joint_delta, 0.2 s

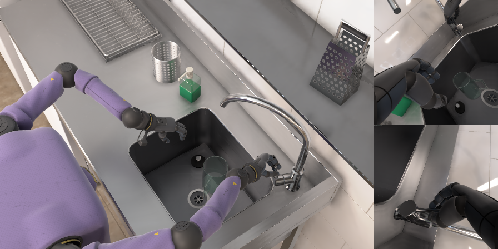R joints 105 25 -122 59 38 -21 18, 791 -264 1006, 67 -48 -56, 62 78 7, 6, tips 17 29 106, 26 50 107, 7 50 107. L joints 94 31 -98 103 37 -56 72, 588 67 961, 23 -9 -97, -91 33 -25, 40, tips 16 -12 106, 26 -68 106, 7 -68 106. Torso joints 320. Camera 124 -771 2372, 31 50 -81, 84 -55 -2

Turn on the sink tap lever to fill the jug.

R500501500501500499500494t501515495i500490495m500494497 L501502501503501498500500t500500500i500500500m500500500
